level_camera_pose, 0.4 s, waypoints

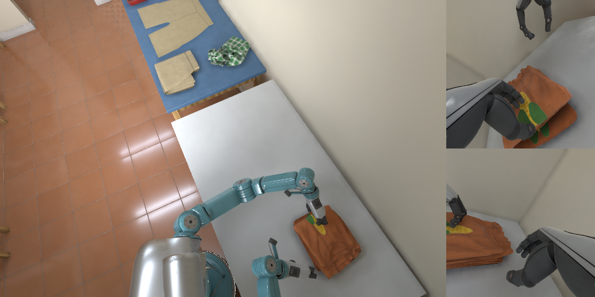R 166 1166 62, 23 96 14, 92 -17 -34, 41, tips 15 19 124, 21 75 126, 4 75 126. L 256 1225 272, 6 100 -6, -49 8 87, 46, tips 15 -16 124, 21 -78 125, 4 -78 125. Base. Camera 2118, -11 88 46, 99 12 0
R541791265523596514592483466041t500500500i500500500m500500500 L564806318506600494451508587046t500500500i500500500m500500500 B500500500

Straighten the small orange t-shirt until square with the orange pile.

Rt500499500 L564814318m500501500
